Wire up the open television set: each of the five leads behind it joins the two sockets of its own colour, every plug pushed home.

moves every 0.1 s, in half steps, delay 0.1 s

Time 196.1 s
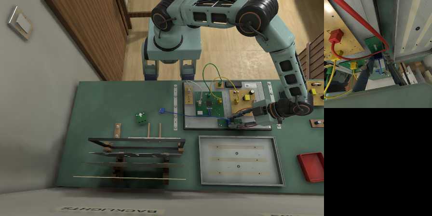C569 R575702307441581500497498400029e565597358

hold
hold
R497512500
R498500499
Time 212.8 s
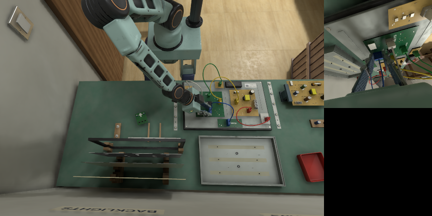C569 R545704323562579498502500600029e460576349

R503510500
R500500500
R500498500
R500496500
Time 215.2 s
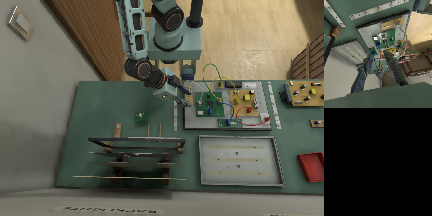C569 R514661323560580499503500600042e479547391

R480474499
R488486498
R494494498498500499500
hold
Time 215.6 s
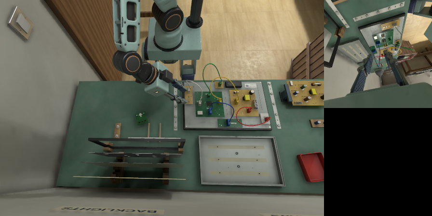C569 R510656323560580499502499600042e481546392

hold
hold
hold
hold
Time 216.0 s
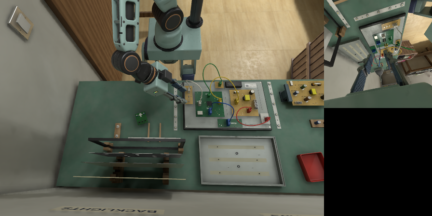C569 R510656323560580499502500600042e481546392

hold
hold
hold
hold
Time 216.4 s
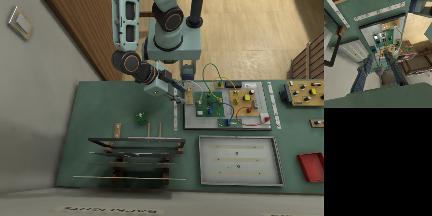C569 R510656323560580499502500600042e481546392

hold
hold
hold
hold
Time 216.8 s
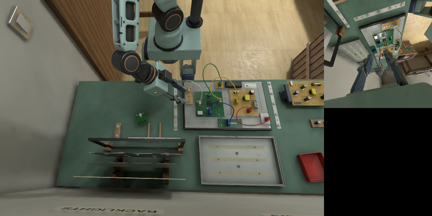C569 R510656323560580499502500600042e481546392

done
